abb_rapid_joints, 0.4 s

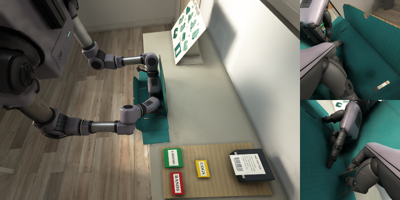R joints -19 -4 101 -134 38 95, 406 -72 828, 47 2 -88, 58 75 32, 0, tips 9 34 122, 20 44 123, 5 45 63, -12 43 56, -28 40 51. L joints 2 -4 88 -154 90 91, 378 55 793, 0 11 -99, 0 99 11, 96, tips 15 33 113, 31 -145 95, 5 -44 74, -11 -40 66, -27 -37 60. Torso joints 673. Base. Camera 389 -488 1559, -3 55 -83, 100 -6 -8
T_ROB_R: MoveAbsJ [-19.4,-3.7,100.6,-133.6,38.2,95.1], vmax, fine, tool0;
T_ROB_R: g_MoveTo 0.0;
T_ROB_R: Set_thumb [9.2,33.8,121.6];
T_ROB_R: Set_index [20.1,43.7,123.1];
T_ROB_R: Set_middle [5.0,45.0,62.5];
T_ROB_R: Set_ring [-11.8,42.8,56.0];
T_ROB_R: Set_little [-27.8,40.2,50.9];
T_ROB_L: MoveAbsJ [2.1,-4.4,88.4,-153.5,90.4,90.7], vmax, fine, tool0;
T_ROB_L: g_MoveTo 96.0;
T_ROB_L: Set_thumb [14.7,32.8,112.5];
T_ROB_L: Set_index [30.5,-145.0,94.7];
T_ROB_L: Set_middle [5.0,-43.8,74.4];
T_ROB_L: Set_ring [-11.3,-40.2,66.1];
T_ROB_L: Set_little [-26.9,-37.0,60.3];
Set_torso [672.7];
Set_base [0.0,0.0,0.0];

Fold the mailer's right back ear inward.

T_ROB_R: MoveAbsJ [-19.6,-4.4,98.1,-131.5,37.6,92.3], vmax, fine, tool0;
T_ROB_R: Set_thumb [18.4,60.5,111.2];
T_ROB_R: Set_index [18.1,18.0,105.7];
T_ROB_R: Set_middle [5.0,44.6,62.8];
T_ROB_R: Set_ring [-11.7,42.9,56.0];
T_ROB_R: Set_little [-27.5,40.3,50.8];
T_ROB_L: MoveAbsJ [-0.5,-2.2,101.8,-151.1,98.3,98.0], vmax, fine, tool0;
T_ROB_L: g_MoveTo 51.9;
T_ROB_L: Set_thumb [15.3,1.3,124.3];
T_ROB_L: Set_index [24.4,-86.2,125.8];
T_ROB_L: Set_middle [5.0,-43.7,74.3];
T_ROB_L: Set_ring [-11.3,-40.1,65.6];
T_ROB_L: Set_little [-26.9,-37.9,59.4];
Set_torso [671.3];
Set_base [0.0,-0.1,0.0];
